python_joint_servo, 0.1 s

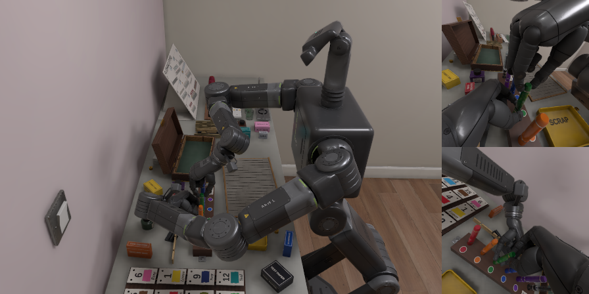R joints 83 14 -92 119 44 -96 97, 381 43 151, 0 1 -100, 99 11 0, 3, tips 16 34 124, 16 60 126, 7 45 72, -10 40 64, -21 40 58. L joints 65 22 -79 62 125 -87 -39, 385 44 71, -74 -1 -67, -2 100 0, 3, tips 16 -33 124, 16 -59 125, 7 -45 63, -10 -43 56, -22 -42 51. Torso joints 312. Base. Camera 310 999 980, 1 -83 -56, -100 -2 2
right.servo_j([1.455, 0.240, -1.599, 2.077, 0.775, -1.672, 1.694])
right.gripper.move(0.003)
right.move_thumb(0.016, 0.034, 0.124)
right.move_index(0.016, 0.060, 0.126)
right.move_middle(0.007, 0.045, 0.072)
right.move_ring(-0.010, 0.040, 0.064)
right.move_little(-0.021, 0.040, 0.058)
left.servo_j([1.132, 0.380, -1.374, 1.087, 2.181, -1.524, -0.685])
left.gripper.move(0.003)
left.move_thumb(0.016, -0.033, 0.124)
left.move_index(0.016, -0.059, 0.125)
left.move_middle(0.007, -0.045, 0.063)
left.move_ring(-0.010, -0.043, 0.056)
left.move_little(-0.022, -0.042, 0.051)
torso.move(0.312)
base.move(0.000, 0.000, 0.000)

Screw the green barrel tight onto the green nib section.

right.gripper.move(0.010)
right.move_thumb(0.016, 0.029, 0.124)
right.move_index(0.016, 0.064, 0.125)
right.move_middle(0.007, 0.045, 0.071)
left.gripper.move(0.000)
left.move_thumb(0.017, -0.043, 0.121)
left.move_index(0.018, -0.050, 0.122)
left.move_middle(0.007, -0.044, 0.063)
left.move_ring(-0.011, -0.043, 0.056)
left.move_little(-0.021, -0.041, 0.051)
